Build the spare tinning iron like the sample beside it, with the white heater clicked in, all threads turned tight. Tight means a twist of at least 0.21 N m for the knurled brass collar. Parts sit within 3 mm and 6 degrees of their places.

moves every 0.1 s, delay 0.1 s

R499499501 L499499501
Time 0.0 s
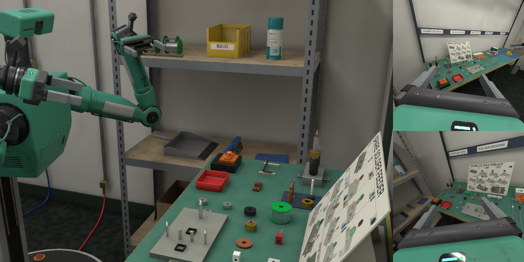C519 R432565503593529522522502403110e366628446 L459561649559515420419511442110e446640715

R499497501 L499497501
R499492501e500494500 L499493501e500495500
R498486500e501488501 L499487501e499489499
R498480500e501482501 L498480501e499483499
R499476501e499476500 L498476501e500477500
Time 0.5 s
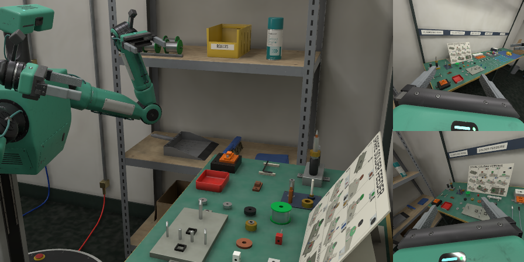C519 R432561503593529522522503403110e366625446 L459557649559515420419511442110e446636715

R499471501e497469498 L499471501e502472501
R499473501e498473498 L499473501e502475500
R499477501e499478500 L499477500e500478500
R499477501e500478500 L499478500e500479500
R499478501e500479500 L499478501e500480499
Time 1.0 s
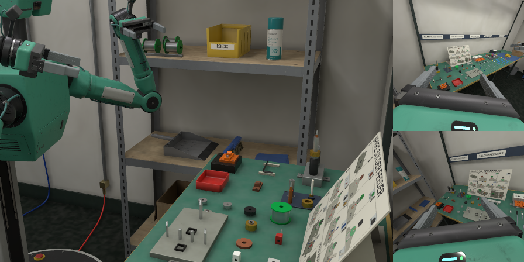C519 R432547503593529522522503403110e365611445 L459544649559515420419511442110e447623715

R498478501e500480500 L498478501e500481499
R499478501e500479500 L499478501e500480500
R499479501e500480500 L499479501e499481500
R499479501e500480500 L499479501e499481499
R499477500e500479500 L499478501e500480499
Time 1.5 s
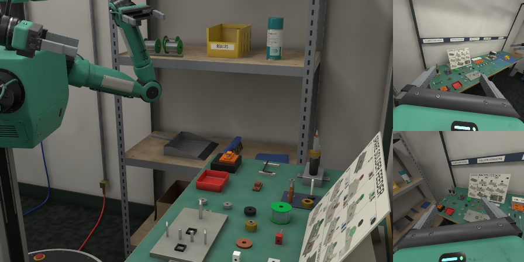C519 R432536503593529522522503403110e365600445 L459533649559515420419511442110e447612715

R498477500e500478500 L499477501e500479500
R498478501e500480500 L498478501e500480500
R499481501e502483501 L498481501e498483499
R499486501e504489503 L499487501e497490498
R499493501 L499494501e498496498
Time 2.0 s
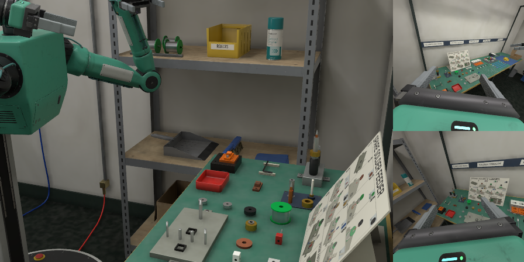C519 R432525503593529522522502403110e365589445 L459522649559515420419511442110e447601715

Le499499500
L499499500
hold
hold
hold
B504497497
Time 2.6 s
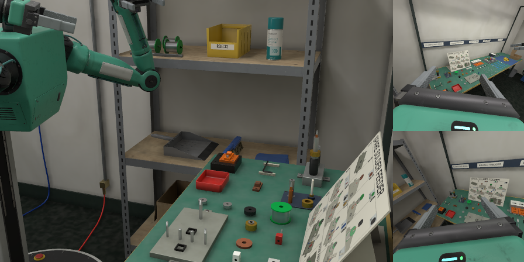C519 R432525503593529522522503403110e366588446 L459521649559515420419511442110e446600715

B513490492
B523481486
B533472480
B540466475
B546461472
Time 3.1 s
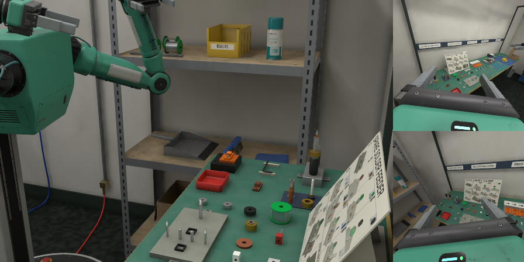C519 R437524489594529517517502402110e368588437 L471521634555515418416510446110e458600703

B548459470
B549458469
B546460470
B541465474
B536470477
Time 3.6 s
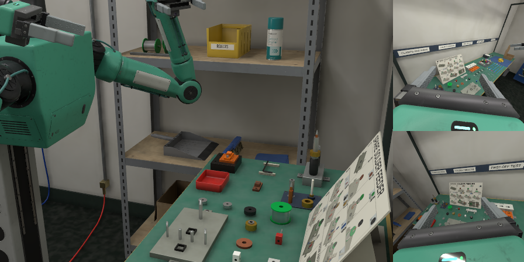C519 R446525455595529507507503400110e371588411 L496521595546516412411510456110e490600666

B527478482
B517486489
hold
hold
hold
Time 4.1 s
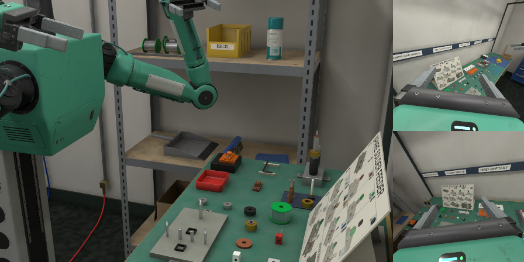C519 R448525441596529503502503400110e372587398 L504521579542516410409511460110e504599647

hold
hold
hold
hold
hold
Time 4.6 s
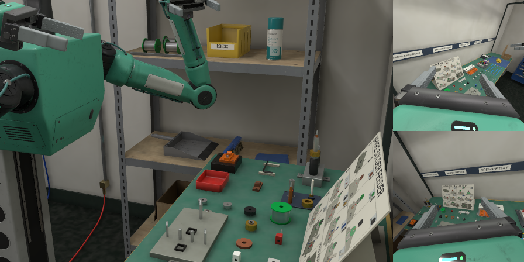C519 R448525441596529503502503400110e372588399 L504521579542516410409511460110e504600647

L504505492500497501460
L510513481501495502460
R500500500 L517522471502492503461
L523529468502490504500
L526535470502490505500
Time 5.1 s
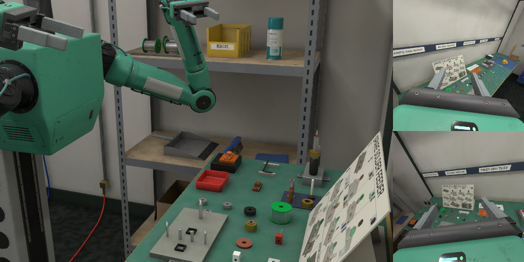C519 R448525441596529503502503400110e372588399 L509528570549519415413508452059e504602645

L528539473502490505500e490526487
L529540477502490504500e488528488
L530542480502490504500e486529490
L530542483502491504500
L530544485502491504500
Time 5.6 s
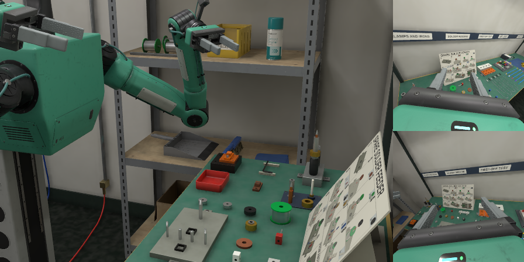C519 R448525441596529503502503400110e372588399 L525549556561526425422503437059e499615639

L530544487502491503500
L530544489502492503500
L531545490502492504500
L531545491502491504500
L531545492502491503500
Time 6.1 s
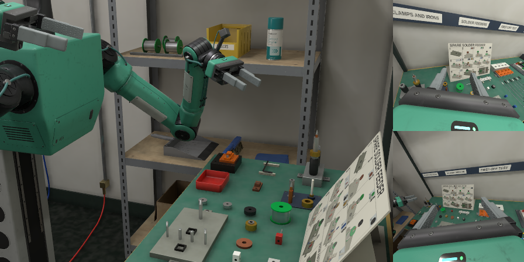C519 R448525441596529503502503400110e372588399 L542573549570534437432501426059e490627637

L530545493501491503500
L530544495501491504500e486517488
L530545496502491504500
L528542496502491504500e497502499
L527540496502491504500e519471531
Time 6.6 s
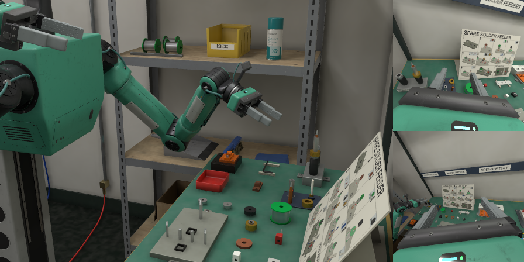C519 R448525441596529503502503400110e372588399 L558597545576541450445499416059e483636632

L525537499502491503500e539438553
L524536504502491503500e545420550
L524535505502490504500e541420529
L524534505502488506500e533436506
L523533505503487507500e523462488
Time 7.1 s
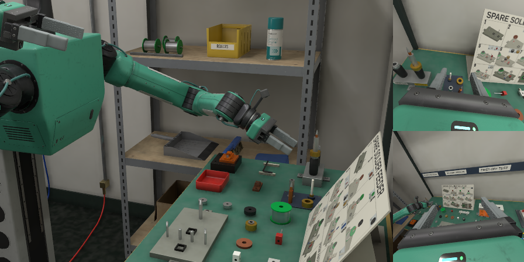C519 R448525442596529503502502400110e372588399 L571617544581548465461500408059e499608650

L515523503502489505500e512486484
L506510502501493503500
L501503502501496502500
hold
L500499501
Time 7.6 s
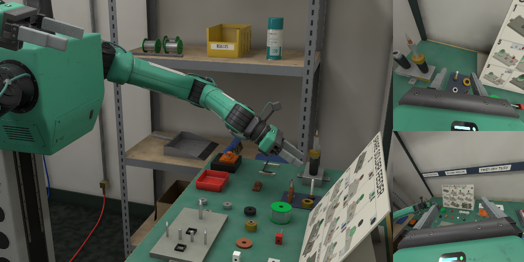C519 R448525441596529503502503400110e372588399 L577626544581554479475500403059e505598645

hold
hold
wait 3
L498499502
hold
hold
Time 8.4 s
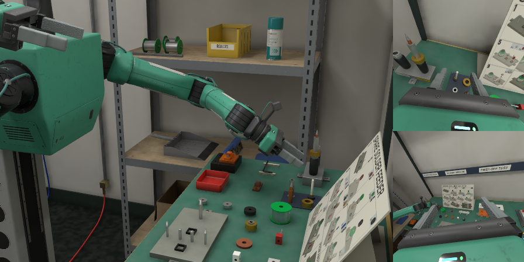C519 R448525441596529503502503400110e372588399 L577626544581554479475500403059e505598645

hold
L504510500500500500464e502498497
L510522498e506490494
L514528497e509485491
L516527497e509483490
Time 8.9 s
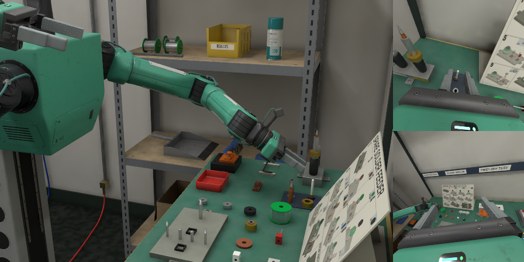C519 R448525441596529503502503400110e372588399 L580632544581554479475500403023e506597644

L515524498e508488487
L513520498e506491488
L511516498e505495488
L510511498e503498490
L505506499e502499493
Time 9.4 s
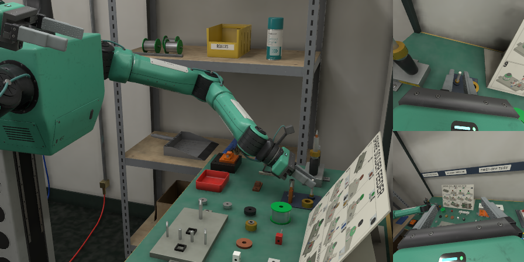C519 R448525441596529503502503400110e372588399 L587644542581554479475500403023e510591638

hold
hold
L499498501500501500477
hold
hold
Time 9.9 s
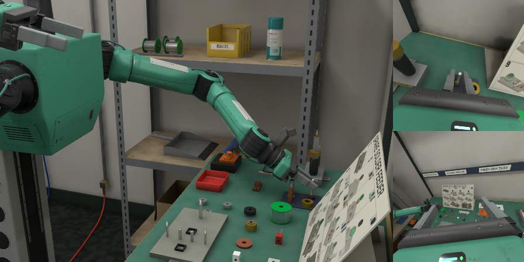C519 R448525441596529503502503400110e372588399 L588645541581555478474500404009e510590637

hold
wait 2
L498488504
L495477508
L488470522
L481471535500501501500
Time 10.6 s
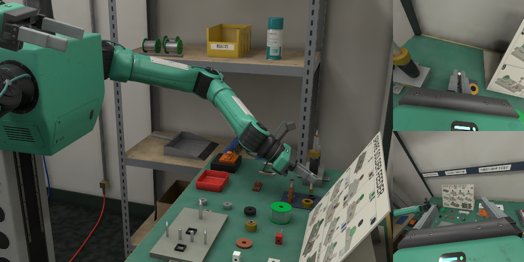C519 R448525441596529503502503400110e372588399 L587639543581555478474500404006e510588639

L483473545500502501500e487481547
L489475549500502500500e483480549
L498476551500503500500e481480546
L508477550e480482541
L519478548500502501500e483482532
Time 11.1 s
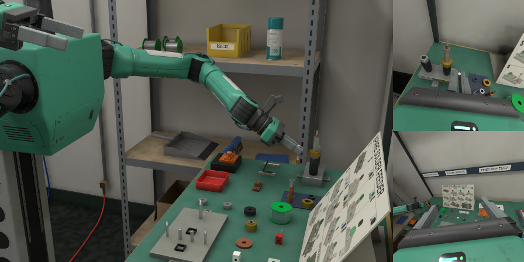C519 R448525442596529503502503400110e372588399 L582625567580555475470500405006e503579663

L529480544500503500500e487483523
L536484535e495485510
L539487527499501500500e501490500
L529495516500501500500
L516501508
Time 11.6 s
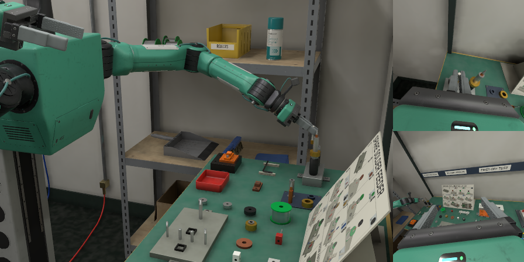C519 R448525442596529503502503400110e372588399 L599617586579555472467500406006e498571673

L506503503
L502501501
L500500500
hold
hold
hold
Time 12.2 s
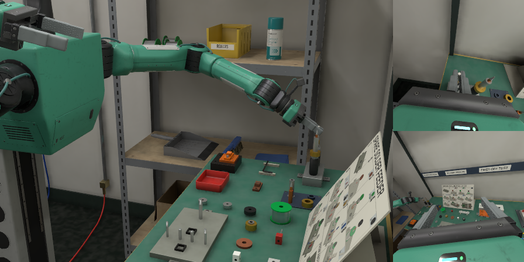C519 R448525442596529503502503400110e372588399 L602618587579555472466500406006e499571671

hold
L499499500
hold
L499499500
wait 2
L499501499501500505500
L500503497503500509500
L501503497503500508500
L501503499502500505500
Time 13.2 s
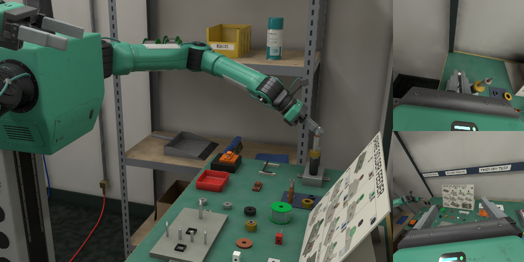C519 R448525442596529503502502400110e372588399 L603620586574562473466500406006e500569669

L501502500
L500501501500500499500
L499501501499500496500
L498502502497500493500
L497503502497500493500
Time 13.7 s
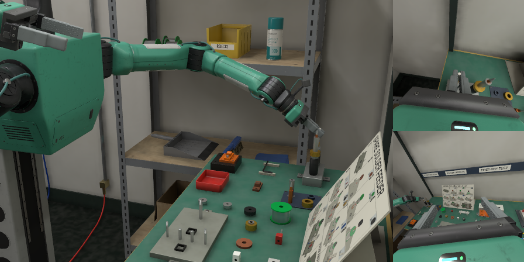C519 R448525442596529503502502400110e372588399 L603620585574562474466500406006e501569668

L497505501498500494500
hold
hold
hold
hold
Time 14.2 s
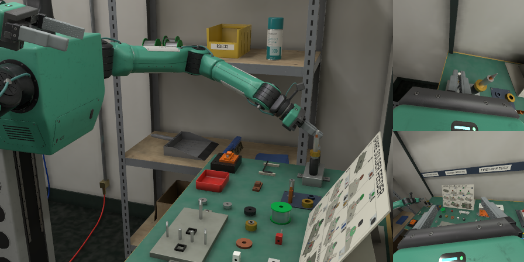C519 R448525442596529503502503400110e372588399 L602622586578555472466500406006e499573671

L499501500
L499505500e501502498
L499510500e502502497
L499511500
L499514500
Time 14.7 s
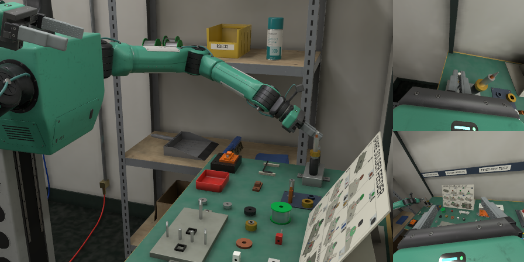C519 R448525442596529503502502400110e372588399 L602623586579554472466500406006e499573670

L499517500
L500519500
L500520500
hold
L500519500
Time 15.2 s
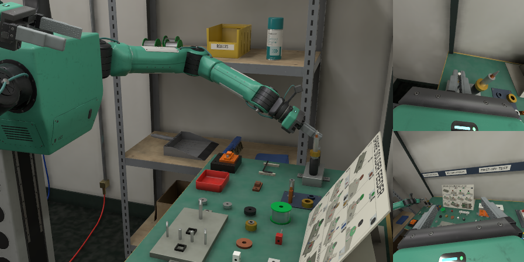C519 R447525441596529503502503400110e372588399 L602623586580553472467501406006e499574670

L500514500
L500508500
L499503500
L499498500
L499496500
L499495499
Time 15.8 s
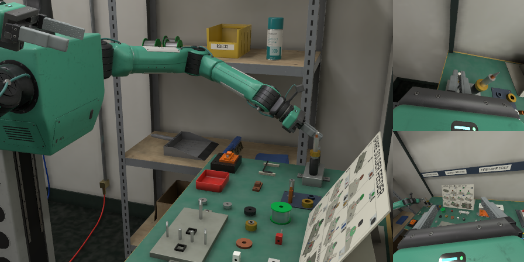C519 R448525441596529503502503400110e372588399 L602623586579555472466500406006e499573670

hold
hold
hold
L499497500500500499520
L497498500
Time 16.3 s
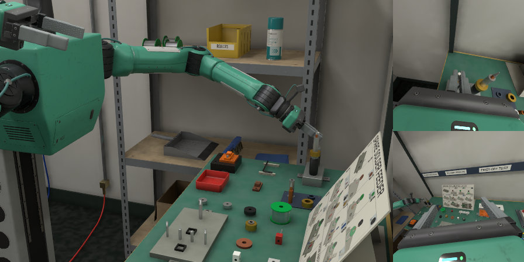C519 R448524442596529503502502400110e372588399 L602623586579555472466500406006e499573671

L489498504500500500500
L481496506500500500496e492496512
L472496500e493497510
L467498489
L466504475500499501500
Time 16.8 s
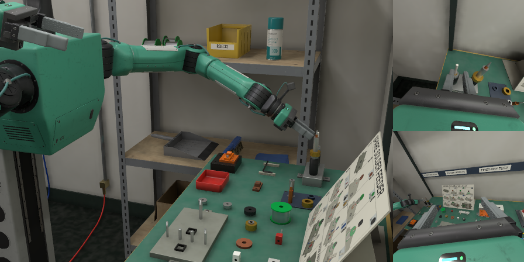C519 R448524442596529503502503400110e372588399 L595622587579554472466500406022e496572675

L468509466
L471512460500499501500e513513479
L472513459e515512475
L473514457500498500500e517512470
L474514457500498500500
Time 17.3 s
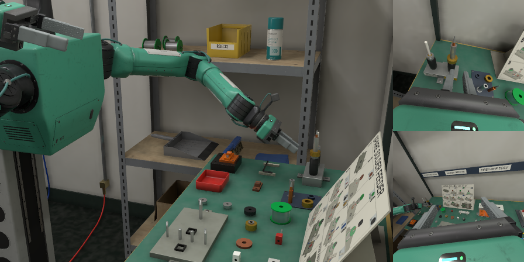C519 R448525441596529503502503400110e372588399 L577627567579556474468500405022e500578668

L476515457
L477516458500499501500e514516463
L479516458e513515461
L481516460500499500500e514506460
L488515471e512497467
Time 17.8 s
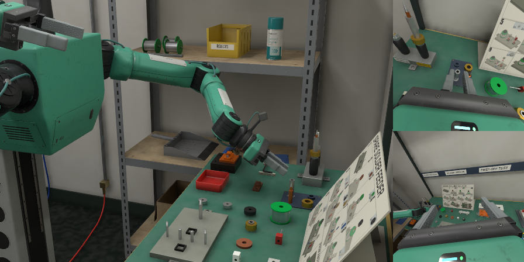C519 R448525441596529503502503400110e372588399 L565636544579557476471500404022e508586650

L496511482e510490475
L499507492e505495487
L500502498e502499494
Le501499497
L499499501
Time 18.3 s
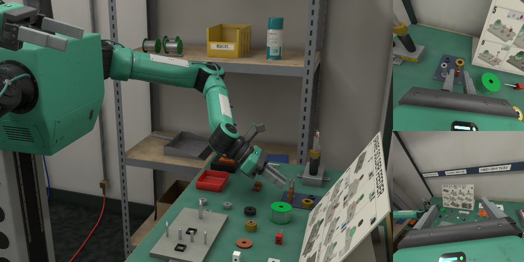C519 R448525441596529503502503400110e372588399 L563640537579556476471500404022e511584639

hold
hold
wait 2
L500499502
hold
L500499502
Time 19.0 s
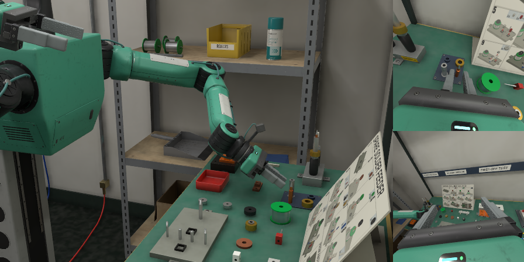C519 R448525441596529503502503400110e372588399 L563640537579557476471500404022e512583639

hold
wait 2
L505506500e502498493
L511512498e504495488
L514514497e504496487
L512513497e504496486
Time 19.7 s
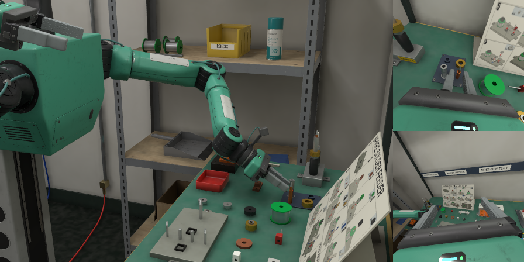C519 R448525441596529503502503400110e372588399 L567644536579556476471500404022e512582637

L510511498e503497488
L507508498e503497488
L504505500
hold
hold
